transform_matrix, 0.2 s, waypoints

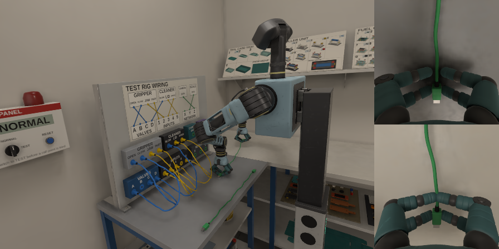R 445 -550 38, 0 0 -100, 100 9 0, 0, tips 19 -5 106, 19 6 107, -19 13 107, -19 -12 107. L 375 -55 -8, 0 0 -100, -99 -11 0, 12, tips 19 13 108, 19 -14 108, -19 -15 108, -19 15 108. Base. Camera -185 959 602, 60 -76 -23, -79 -60 -8
right matrix: -0.094 0.996 0.002 0.445 0.996 0.094 0.000 -0.550 0.000 0.002 -1.000 0.038; gripper: 0.000; thumb: 0.019 -0.005 0.106; index: 0.019 0.006 0.107; middle: -0.019 0.013 0.107; ring: -0.019 -0.012 0.107
left matrix: 0.114 -0.993 0.001 0.375 -0.993 -0.114 -0.001 -0.055 0.001 0.000 -1.000 -0.008; gripper: 0.012; thumb: 0.019 0.013 0.108; index: 0.019 -0.014 0.108; middle: -0.019 -0.015 0.108; ring: -0.019 0.015 0.108
base: 0.000 0.000 0.000

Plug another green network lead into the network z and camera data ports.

right matrix: -0.093 0.996 0.002 0.446 0.996 0.093 -0.001 -0.550 -0.001 0.002 -1.000 0.038; thumb: 0.019 0.005 0.097; index: 0.019 -0.010 0.091; middle: -0.019 -0.007 0.090; ring: -0.019 0.006 0.090
left matrix: 0.115 -0.993 0.000 0.376 -0.993 -0.115 0.000 -0.054 0.000 0.000 -1.000 -0.011; gripper: 0.004; thumb: 0.019 0.009 0.109; index: 0.019 -0.010 0.109; middle: -0.019 -0.016 0.109; ring: -0.019 0.016 0.109
